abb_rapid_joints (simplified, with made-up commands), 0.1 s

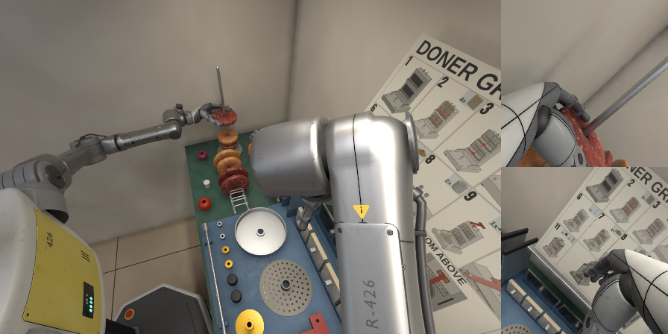R joints 89 59 -43 95 -107 100 -130, 620 -169 511, 0 0 -100, 100 0 0, 104, tips 9 -10 133, 25 112 135, 7 113 135, -11 113 131. L joints 4 60 -7 95 58 -7 87, 685 542 235, 69 -71 -16, -72 -70 -1, 85, tips 10 3 134, 24 -84 135, 8 -113 135, -11 -94 131. Torso joints 689. Base. Camera 400 -318 899, 28 60 -75, 88 -46 -4
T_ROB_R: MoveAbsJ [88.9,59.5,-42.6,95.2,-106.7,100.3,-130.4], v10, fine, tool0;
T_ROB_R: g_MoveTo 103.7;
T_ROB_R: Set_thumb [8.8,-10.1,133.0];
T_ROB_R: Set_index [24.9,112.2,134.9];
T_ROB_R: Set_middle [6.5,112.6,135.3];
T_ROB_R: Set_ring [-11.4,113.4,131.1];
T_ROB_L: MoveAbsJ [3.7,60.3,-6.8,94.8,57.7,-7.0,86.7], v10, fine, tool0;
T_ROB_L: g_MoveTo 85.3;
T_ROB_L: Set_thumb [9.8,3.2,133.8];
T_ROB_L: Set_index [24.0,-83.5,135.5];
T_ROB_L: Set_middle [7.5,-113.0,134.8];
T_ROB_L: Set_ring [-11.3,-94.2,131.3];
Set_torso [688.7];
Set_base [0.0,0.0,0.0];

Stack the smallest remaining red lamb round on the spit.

T_ROB_R: Set_thumb [8.8,-9.9,133.1];
T_ROB_R: Set_middle [6.5,112.7,135.4];
T_ROB_R: Set_ring [-11.1,113.7,131.3];
T_ROB_L: MoveAbsJ [4.5,59.9,-12.5,90.7,59.4,-2.1,83.6], v300, fine, tool0;
T_ROB_L: g_MoveTo 69.6;
T_ROB_L: Set_thumb [5.8,-16.6,134.8];
T_ROB_L: Set_index [24.0,-81.3,135.5];
T_ROB_L: Set_middle [7.6,-94.9,135.8];
T_ROB_L: Set_ring [-11.2,-94.8,131.3];
Set_base [-0.2,0.0,0.0];
